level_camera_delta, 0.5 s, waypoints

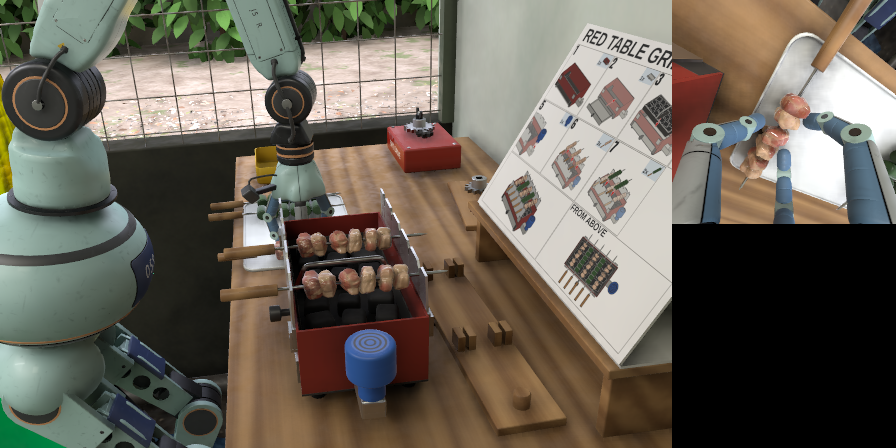R -83 483 972, -1 100 0, -13 0 99, 50, tips 0 -33 147, 29 16 147, -28 16 146. Base. Camera 507, -2 42 91, 100 5 0

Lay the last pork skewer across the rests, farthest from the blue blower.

R500500500500500500484t500508499i492496500m506497500
